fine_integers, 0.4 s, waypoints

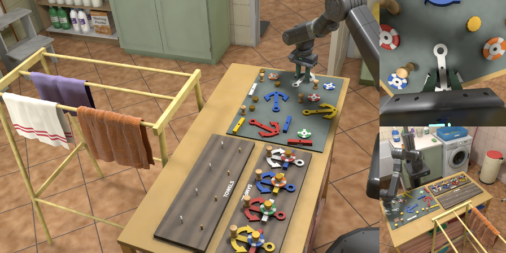R 512 -471 26, 0 0 -100, 95 -30 0, 30. Base. Camera 199 1127 1109, 39 -67 -64, -90 -41 -12
51249,-47132,2627,-25351,-18535,48,3027,0,0,0

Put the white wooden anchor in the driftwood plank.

51210,-47105,1950,-25353,-18532,39,1036,-6,12,0
